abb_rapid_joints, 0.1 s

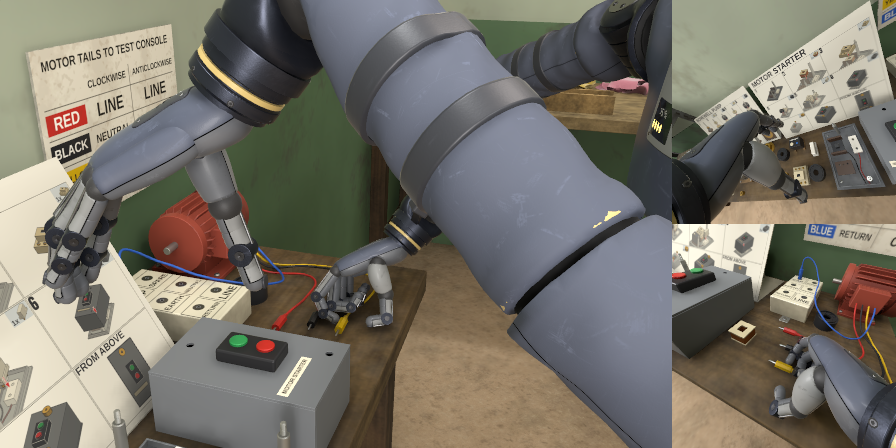R joints 47 57 -89 121 5 -47 114, 451 -129 782, 8 49 -87, 99 -16 0, 22, tips 17 21 107, 17 72 108, 6 44 75, -10 41 66, -22 39 60. L joints 66 48 -42 107 54 -95 40, 578 261 1067, 0 0 -100, -100 0 0, 96, tips 15 12 123, 21 -106 124, 4 -106 125, -13 -107 122, -28 -104 102. Torso joints 680. Base. Camera 451 659 1275, 3 -92 -39, -100 -3 1
T_ROB_R: MoveAbsJ [46.9,56.9,-89.3,120.8,5.1,-46.8,113.7], vmax, fine, tool0;
T_ROB_R: g_MoveTo 22.5;
T_ROB_R: Set_thumb [16.9,20.6,106.8];
T_ROB_R: Set_index [17.0,72.3,108.1];
T_ROB_R: Set_middle [6.3,43.9,74.5];
T_ROB_R: Set_ring [-9.9,40.5,65.5];
T_ROB_R: Set_little [-21.6,38.7,59.5];
T_ROB_L: MoveAbsJ [65.8,48.3,-42.0,106.7,54.3,-95.2,40.1], vmax, fine, tool0;
T_ROB_L: g_MoveTo 96.0;
T_ROB_L: Set_thumb [15.0,12.0,123.1];
T_ROB_L: Set_index [21.1,-105.6,124.2];
T_ROB_L: Set_middle [4.0,-106.2,125.3];
T_ROB_L: Set_ring [-12.6,-106.9,121.5];
T_ROB_L: Set_little [-28.2,-104.4,102.2];
Set_torso [680.3];
Set_base [0.0,0.0,0.0];

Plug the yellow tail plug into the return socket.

T_ROB_R: MoveAbsJ [46.4,56.8,-89.2,120.7,4.6,-46.8,113.9], vmax, fine, tool0;
T_ROB_R: g_MoveTo 9.3;
T_ROB_R: Set_thumb [17.3,29.9,106.8];
T_ROB_R: Set_index [17.4,64.0,108.0];
T_ROB_R: Set_middle [6.3,43.9,74.6];
T_ROB_R: Set_ring [-10.0,40.6,65.1];
T_ROB_R: Set_little [-21.4,38.7,59.5];
